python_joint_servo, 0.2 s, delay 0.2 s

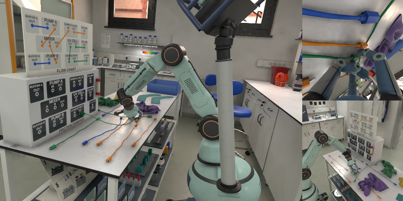R joints 4 19 110 -56 54 127, 430 -199 8, -2 -68 -74, -1 -74 68, 31, tips 0 28 103, 18 11 147, -19 11 146. Torso joints 145. Base. Camera 10 928 455, 27 -93 -25, -95 -29 8
arm.servo_j([0.065, 0.329, 1.918, -0.970, 0.941, 2.218])
arm.gripper.move(0.031)
arm.move_thumb(0.000, 0.028, 0.103)
arm.move_index(0.018, 0.011, 0.147)
arm.move_middle(-0.019, 0.011, 0.146)
torso.move(0.145)
base.move(0.000, 0.000, 0.000)

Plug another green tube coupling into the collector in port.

arm.servo_j([0.065, 0.330, 1.923, -0.973, 0.936, 2.224])
arm.move_thumb(0.000, 0.028, 0.102)
arm.move_index(0.018, 0.009, 0.147)
arm.move_middle(-0.018, 0.011, 0.146)
